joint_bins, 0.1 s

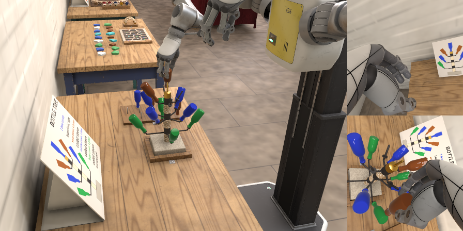R joints 81 55 -85 131 56 -69 51, 552 -88 1070, 1 -29 -96, 69 69 -20, 25, tips 15 29 134, 26 71 135, 7 71 135, -11 47 60. L joints 105 102 -77 110 -90 79 -119, 529 383 1345, 7 -16 -99, -91 -42 0, 39, tips 14 -23 134, 26 -78 136, 7 -78 136, -11 -43 71. Torso joints 815. Base. Camera 825 1168 1577, -20 -85 -48, -97 22 1

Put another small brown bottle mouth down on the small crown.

136 116 130 127 134 117 135 26 128 128 128 128 128 128 128 128 128 128 128 128 128 128 128 128 128 128 128 96 128 128 128 128 128 128 128 128 128 128 128 128 128 128 128 128
